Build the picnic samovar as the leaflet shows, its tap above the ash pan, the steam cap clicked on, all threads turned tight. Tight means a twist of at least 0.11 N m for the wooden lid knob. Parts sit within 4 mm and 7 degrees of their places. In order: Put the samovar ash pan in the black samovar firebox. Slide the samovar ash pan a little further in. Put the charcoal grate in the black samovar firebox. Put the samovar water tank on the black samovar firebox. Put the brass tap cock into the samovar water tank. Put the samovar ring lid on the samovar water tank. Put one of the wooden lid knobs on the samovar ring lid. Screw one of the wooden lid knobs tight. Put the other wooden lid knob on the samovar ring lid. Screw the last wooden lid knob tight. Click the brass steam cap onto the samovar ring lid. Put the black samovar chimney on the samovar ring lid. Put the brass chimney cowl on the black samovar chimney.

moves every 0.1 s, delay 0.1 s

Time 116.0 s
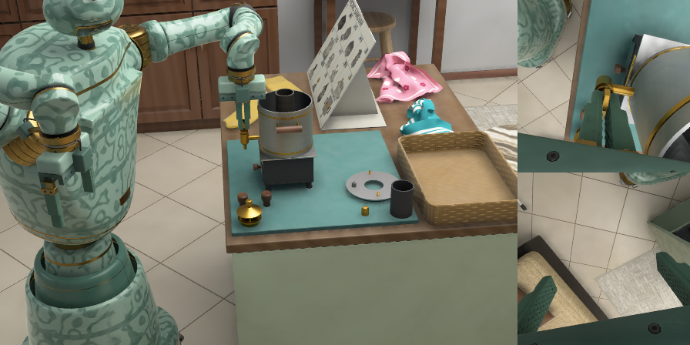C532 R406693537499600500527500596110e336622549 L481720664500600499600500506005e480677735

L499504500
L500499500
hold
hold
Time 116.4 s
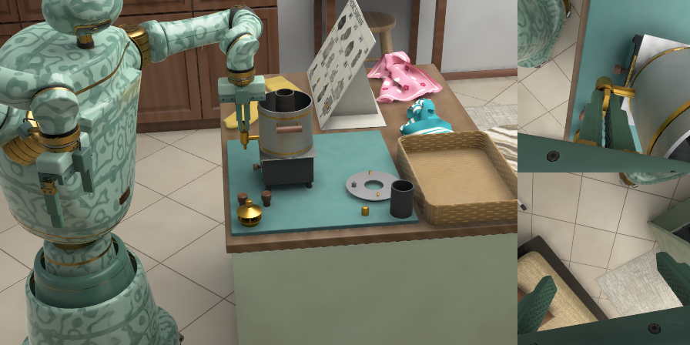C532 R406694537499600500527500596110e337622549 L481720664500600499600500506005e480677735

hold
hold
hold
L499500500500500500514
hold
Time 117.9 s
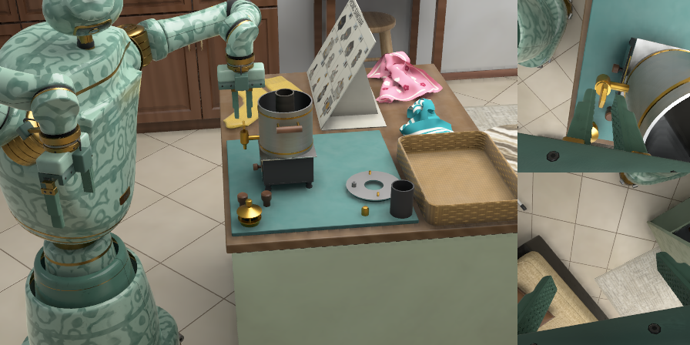C532 R406694537499600500527500596110e337622549 L481710670500600499600500506019e477670739

L504481545
L507482552
L510484554
L512487551
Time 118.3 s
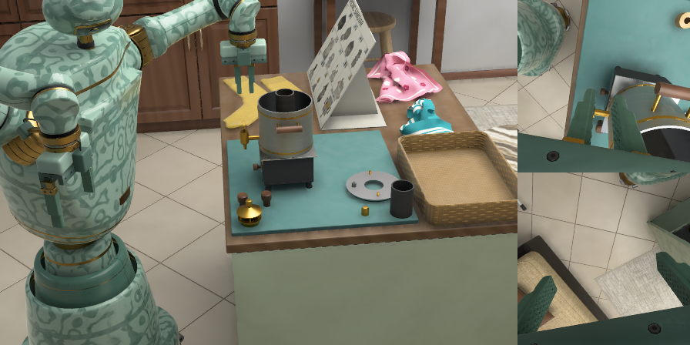C532 R406693537499600500527500596110e336622549 L484703690500600499600500506019e463669757

L511490539
L508493527
L504497515502500500500
hold
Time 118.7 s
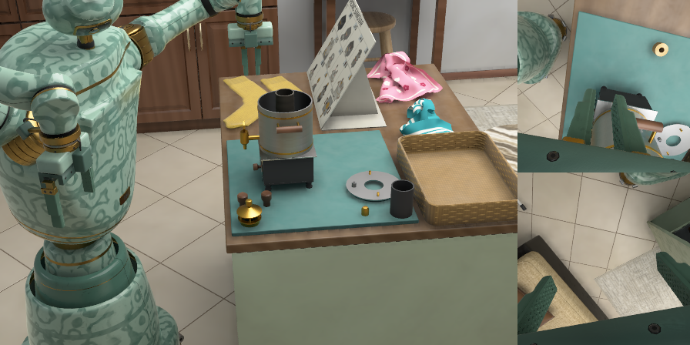C532 R406693537499600500527500596110e336622549 L487700703500600500600500506019e456669763

hold
hold
B500500503
B500500511
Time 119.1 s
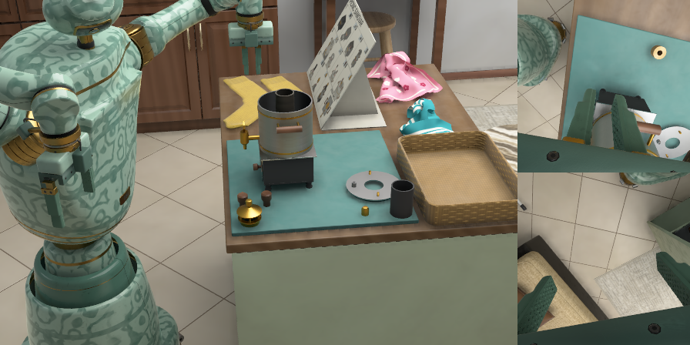C532 R406693537499600500526500596110e337622548 L486700704500600500600500507019e456669763

B500500523
B500499535
B500499545
B500500555
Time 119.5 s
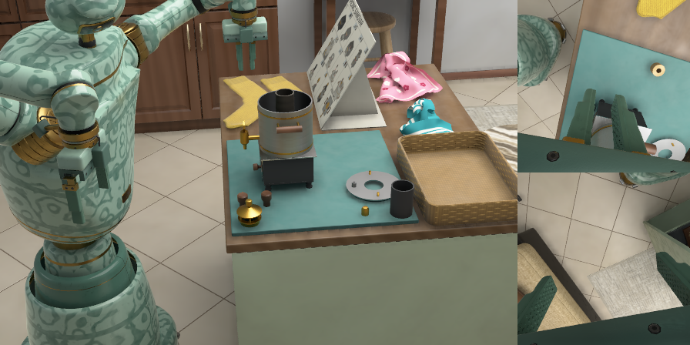C532 R417693541499600500517500599110e347622546 L480700715500600501599500517019e444669771

B499500563
B499499569
L499499500 B500499574
B500499575
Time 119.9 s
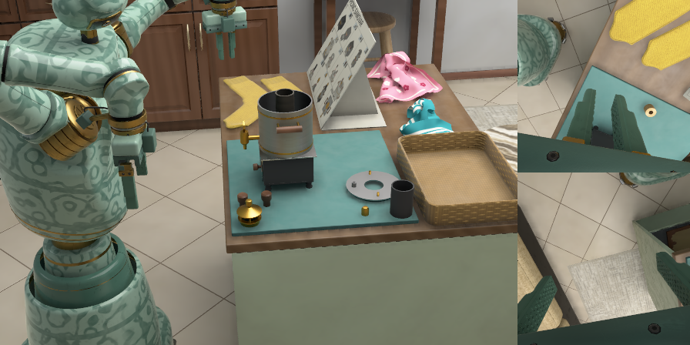C532 R441693556499600500493500600110e369622543 L462700739500600500592500540019e416669784

B500499576
B500499572
B499499567
B499499560
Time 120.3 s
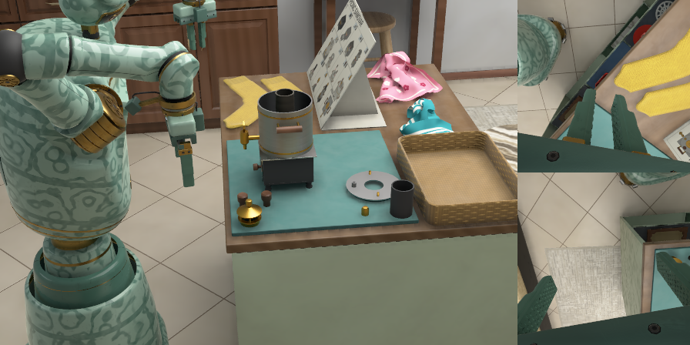C532 R458693571499600499474500597110e392622546 L442700756500600500583500556019e385669791

B500499554
B500500543
B500500532
B500500520
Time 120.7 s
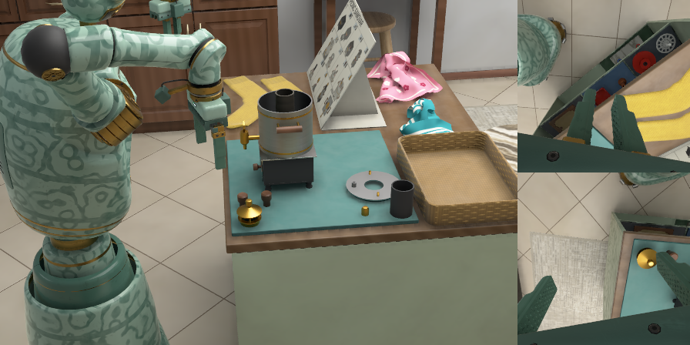C532 R468693585499600499460500592110e406622550 L426700765500600500574500568019e365669792

hold
hold
hold
hold
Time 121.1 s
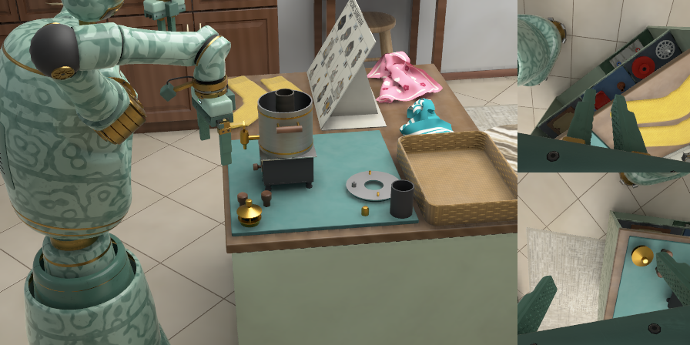C532 R468693586499600499460500592110e408622551 L425700765500600500573500568019e363669792

hold
hold
R501500498501500500500
R504501496503500499500e501511489
R507502494506500499500e503519481
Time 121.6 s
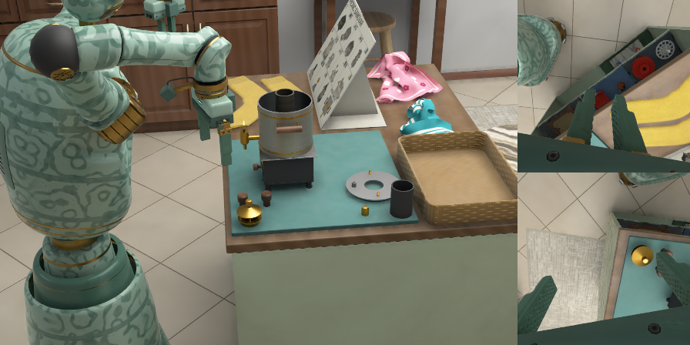C532 R469694585500600502460498592110e408624549 L425700766500600500573500568019e363669792

R509505492508501499500e505525477
R512508492509500499500e508532473
R515511493510499500500e513540471
R518515494511497500500e518546472
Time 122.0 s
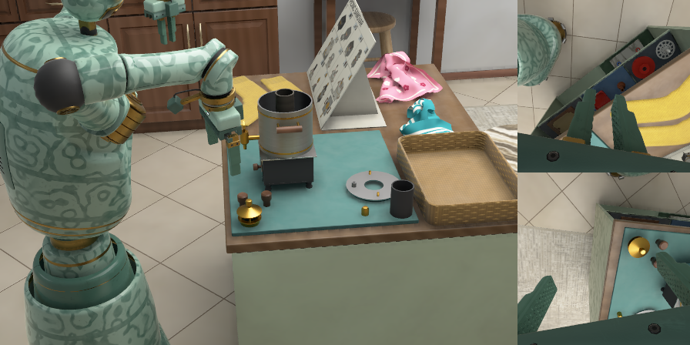C532 R475698581500598518459483590110e412638537 L425700765500600500573500568019e363669792

R521519497510496500500e524549476
R524522503509494501500e533552480
R527524510508491501500e541551487
R530525516505489501500e548547495
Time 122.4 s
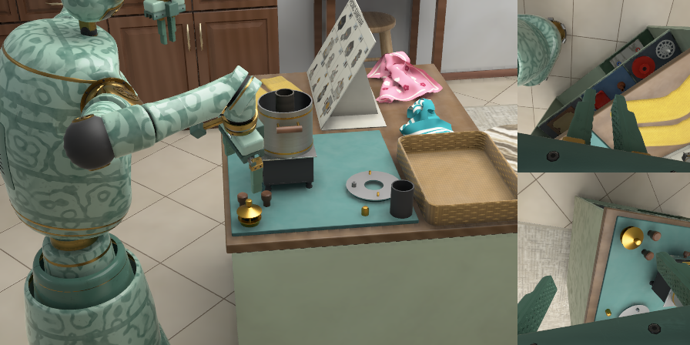C532 R487709584495595532450470581110e426661528 L425700765500600500573500568019e363669792

R531524522502488501500e552542503
R532521528499486500500e556535511
R531516531496485498500e555523519
R531511532493485497500e555516525
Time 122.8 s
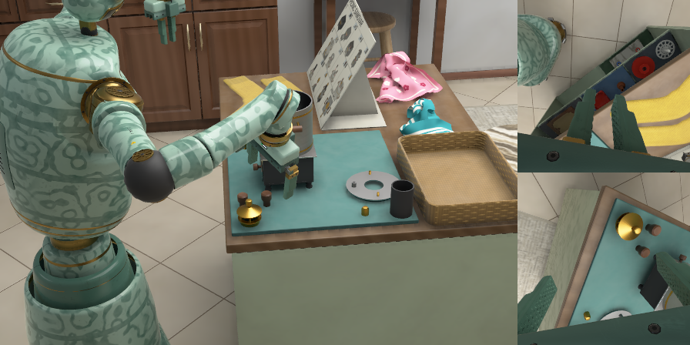C532 R499717595489595529435471570110e450676534 L425700765500600500573500568019e363669792

R529506531491486496500e549508527
R527500529490488494500e543499529
R524496525490489493500e536491529
R521494521490490493500e528489525
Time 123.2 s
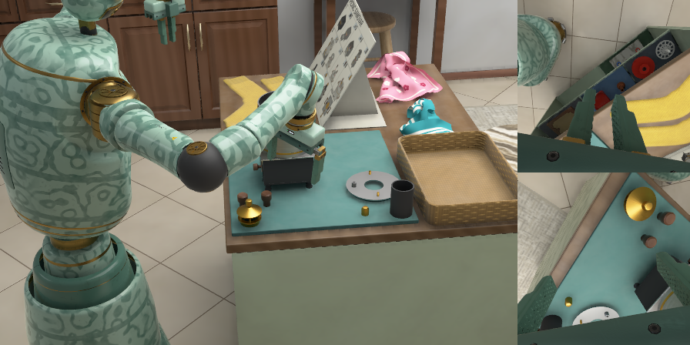C532 R511718608492599512421486559110e469676547 L425700765500600500573500568019e363669792

R518492517491492494500e522489522
R514492512492495495500e516490518
R509494508495497496500e510491513
R504497504497498497500e504497505
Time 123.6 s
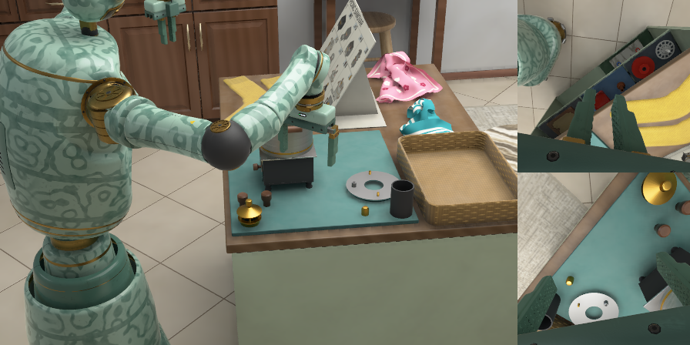C532 R518715614499600500415499552110e477671555 L425700766500600500573500568019e363669792

Re501500501
hold
hold
hold
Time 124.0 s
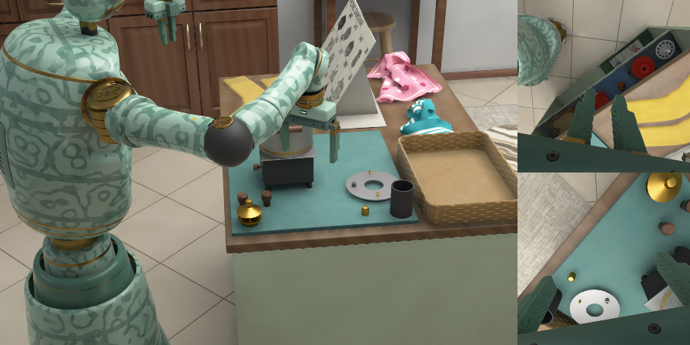C532 R518715614500600499414500552110e477671556 L425700765500600500573500568019e363669792

R499499500
hold
R506503504500498500500
R514509510501495500460
R526515519501491500460
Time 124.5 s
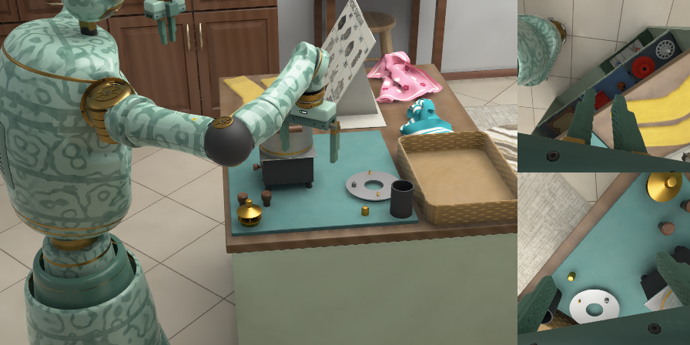C532 R521716616500600500413500549096e479672558 L425700765500600500573500568019e363669792

R537519527500487500460
R543524533500484499460
R545528536501482499472
R540532538501481499500
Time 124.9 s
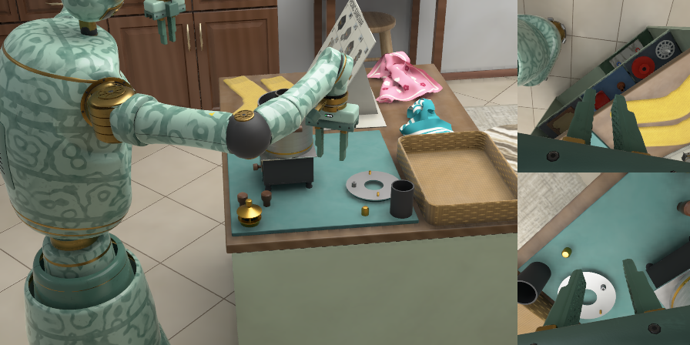C532 R536725628499600499405499530028e490678578 L425700765500600500573500568019e363669792

R532537539501481498500
R520538536501482498500
R507536529501484498500
R501528519500488498500
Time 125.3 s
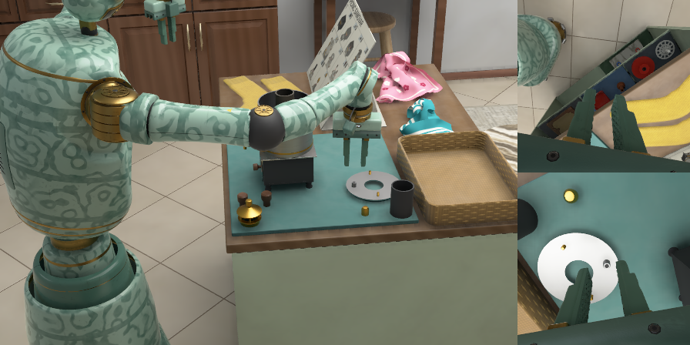C532 R548743645499600500400499500028e494687598 L425700766500600500573500568019e363669792

R499519509500492498500
R499511503
R499506501
hold
